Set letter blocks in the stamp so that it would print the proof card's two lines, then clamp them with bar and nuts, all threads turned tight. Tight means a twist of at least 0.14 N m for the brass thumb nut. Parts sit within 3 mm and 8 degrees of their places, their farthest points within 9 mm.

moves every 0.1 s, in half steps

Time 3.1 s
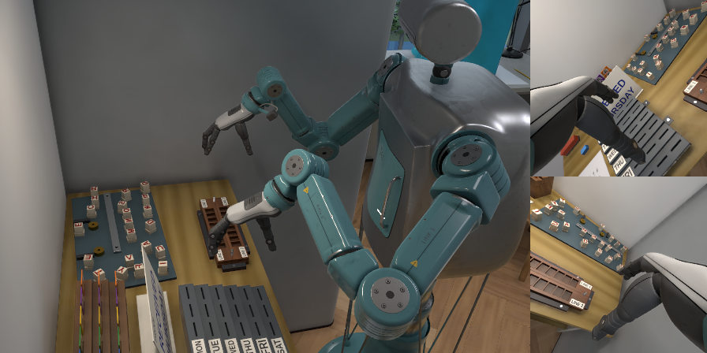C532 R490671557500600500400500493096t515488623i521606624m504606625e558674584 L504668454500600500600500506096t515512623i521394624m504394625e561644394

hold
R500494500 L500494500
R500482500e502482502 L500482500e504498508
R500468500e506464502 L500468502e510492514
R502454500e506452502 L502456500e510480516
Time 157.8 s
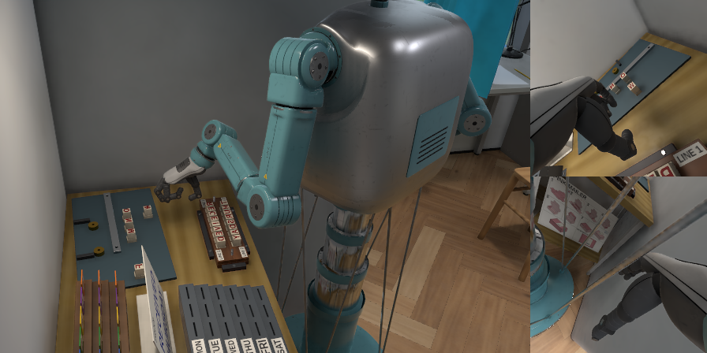C532 R573717583515599499401515508096t515488623i521606624m504606625e658643578 L457697530501600500595500532029t516485609i516425608m506456574e518656475

L406506496t501490497i501505499
L406506496t500495499i500504500e441490517
L406506496502498500500e439488517
L408506496
L411506497t500499500i500501500
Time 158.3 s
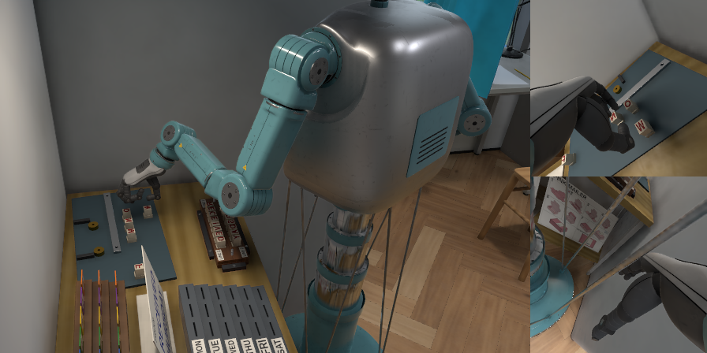C532 R573717583515599499401515508096t515488623i521606624m504606625e658643578 L431699529501600500594499534018t516477606i517432608m506456574e502654481

L418506496500500502500t501498500
L430506497t501497500
L444504498t500500499i500502499
L462502498t500499500i500500499
L478502499i500499500
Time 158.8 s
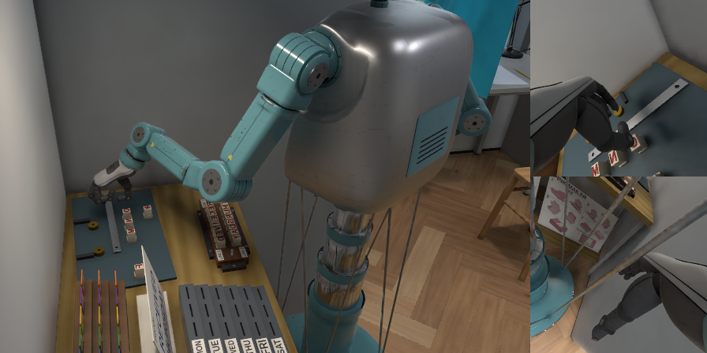C532 R573717583515599499401515508096t515488623i521606624m504606625e658643578 L414701528500600500594500534015t517475606i517433607m506456574e492650486

Li500499501
hold
hold
hold
L497510508
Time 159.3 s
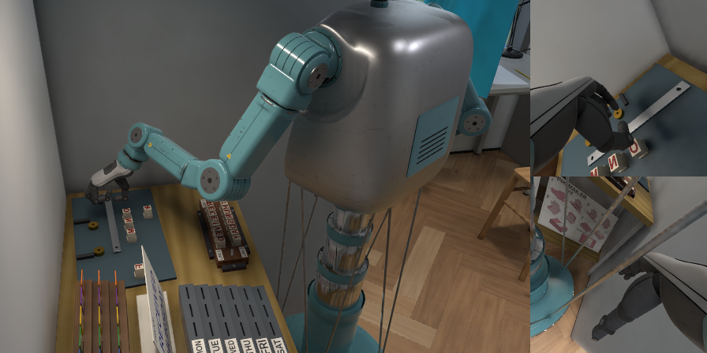C532 R573717583515599499401515508096t515488623i521606624m504606625e658643578 L413701528500600500594500534015t517474606i517432608m506456574e491650486

L494524515
L496538516
L498544512
L499544506
L498540502500498500500
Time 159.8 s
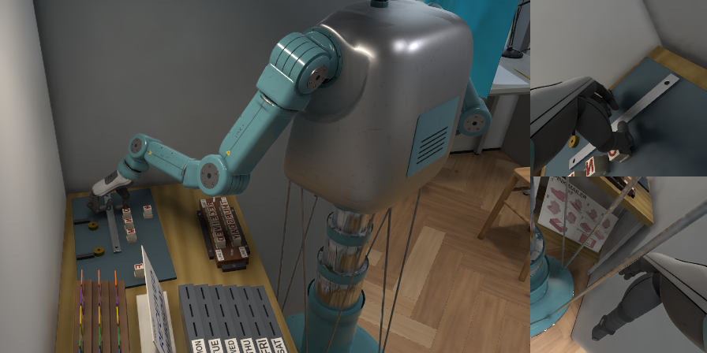C532 R573717583515599499401515508096t515488623i521606624m504606625e658643578 L412711531500600500594500534015t517474606i517432608m506456574e491650492

L500530500
L500520500
L500510498
hold
hold
L500500500t500495500i500505500
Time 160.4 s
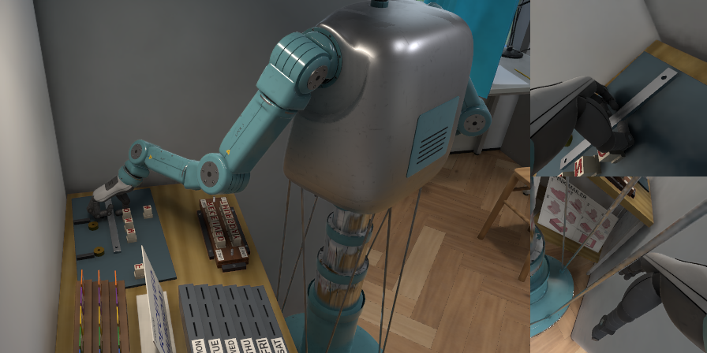C532 R573717583515599499401515508096t515488623i521606624m504606625e658643578 L412715531500600500594500535014t517474606i517433608m506456574e491650493

L500498500
L500498500
Li501505500
Li501505500
Lt500503500i501505500
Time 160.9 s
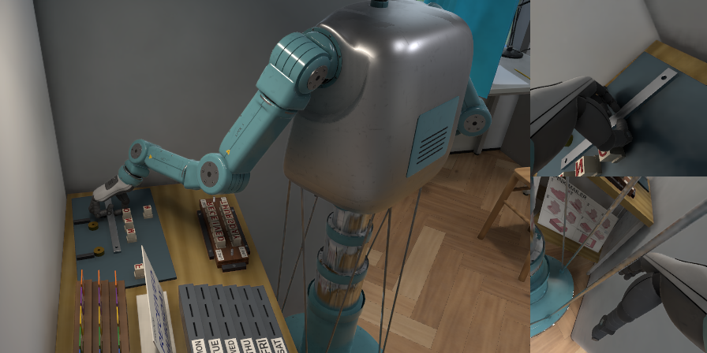C532 R573717583515599499401515508096t515488623i521606624m504606625e658643578 L412715531500600500594500535007t517469607i518439608m506456574e491650493

Lt500501499i500501499
L499500504t500497498i500503497m500500497
L497500510t501492497i501504497
L496498516m500500497
L493498519t501493497i501507497m500500497
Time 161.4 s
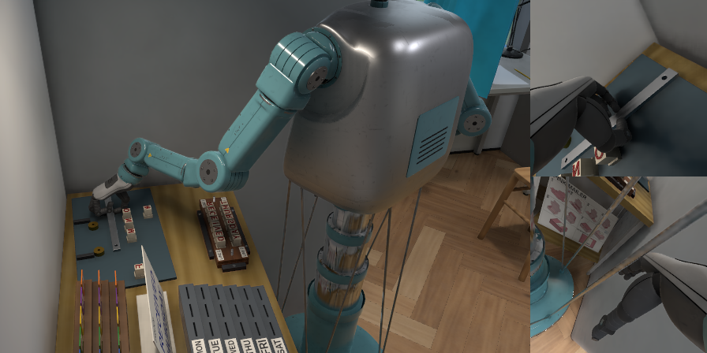C532 R573717583515599499401515508096t515488623i521606624m504606625e658643578 L411714533500600500594500535006t518468606i519440608m506456571e490650495

L492498523i501508497m500500497
L493500519m500500497
L496500514m500500497
L497500508
Lt500494497m500500497
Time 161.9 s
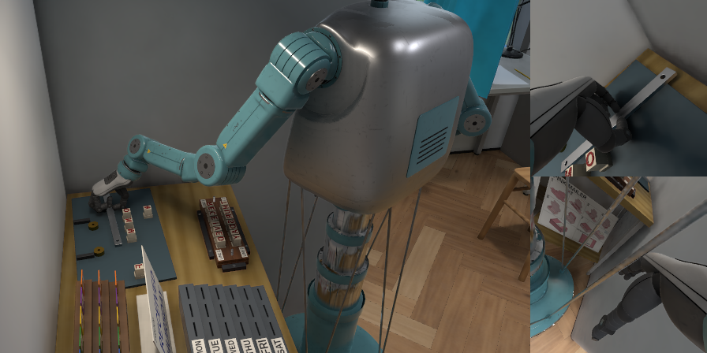C532 R573717583515599499401515508096t515488623i521606624m504606625e658643578 L410714537500600500594500535005t518468606i518440608m506456567e488648499

hold
Lm500500497
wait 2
L500500498m500499498
L501502496
hold
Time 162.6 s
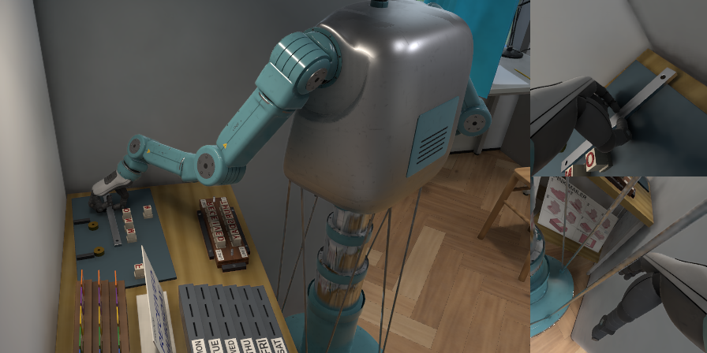C532 R573717583515599499401515508096t515488623i521606624m504606625e658643578 L410714537500600500594500535006t518468607i518440608m507455563e488648499

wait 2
Lt500495498i501506497
Lt500498499i500502499
Lt500501500i500499500
Lt500502500
Lt500503501i500498500
L500500498t500503500i500497500
